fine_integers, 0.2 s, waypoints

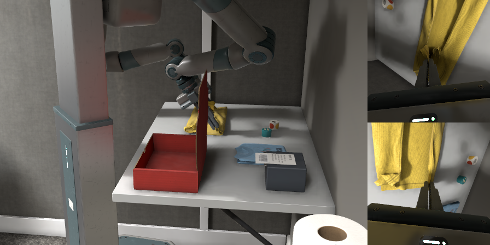R 374 -49 35, 43 -34 -83, 66 -51 55, 4. L 475 162 62, 42 -28 -86, -87 16 -48, 3. Base. Camera -585 -1430 634, 48 81 -33, 86 -51 0
37373,-4890,3501,23305,11351,3404,431,47508,16171,6155,-17878,22606,-7420,348,0,0,0

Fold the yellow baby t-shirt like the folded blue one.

37026,-4661,3102,22903,11174,3566,609,46538,16917,4828,-18444,22176,-8291,538,-30,1,1
